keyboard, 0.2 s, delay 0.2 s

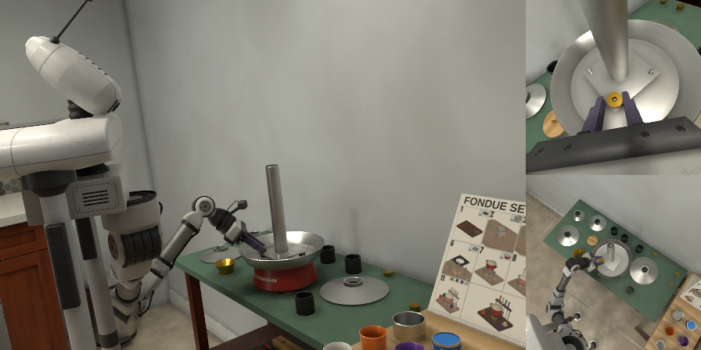R -69 535 1594, 72 69 5, 7 1 -100, 31. Base. Camera 652, -2 19 98, 99 11 0

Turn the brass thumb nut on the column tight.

> d26 w2 x1
